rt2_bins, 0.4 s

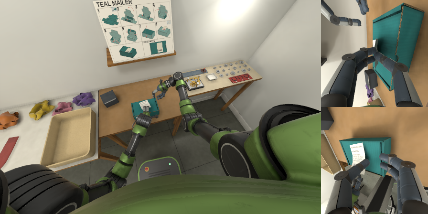R 627 -79 134, -4 50 -87, 8 -86 -50, 23, tips 0 -20 145, 12 19 146, -12 19 147. L 536 13 124, 90 -10 -42, -42 4 -91, 0, tips 0 7 145, 12 -4 145, -12 -4 145. Base. Camera 101 -14 851, 51 -10 -86, -19 -98 0

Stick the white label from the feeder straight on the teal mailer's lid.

0 128 128 128 128 128 128 210 128 128 128 128 128 128 128 128 128 128 139 129 128 127 107 255 128 128 128 128 128 128 128 128 128 128 128 128
